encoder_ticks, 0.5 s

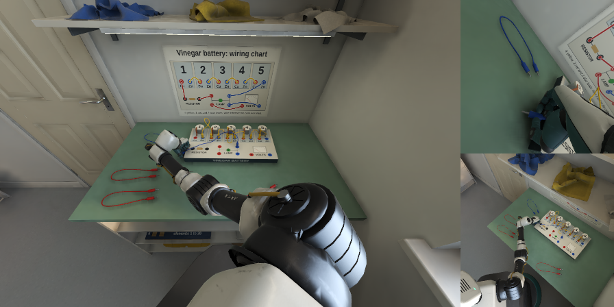R joints 44 5 48 -28 -68 41, 627 -364 861, -12 -13 -98, 75 -66 0, 3, tips 18 33 106, 18 58 108, 6 44 74, -10 40 66, -22 39 59. Torso joints 380. Base. Head -50 45. Camera 54 -66 1483, 44 -54 -72, -77 -64 1
2547,2100,2598,1730,1269,2512,3,18,33,106,18,58,108,6,44,74,-10,40,66,-22,39,59,380,0,0,2048,1473,2560

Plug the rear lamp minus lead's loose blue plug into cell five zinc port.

2547,2100,2598,1730,1269,2512,0,18,43,101,20,47,102,6,44,68,-10,40,60,-20,40,54,380,0,0,2048,1474,2560
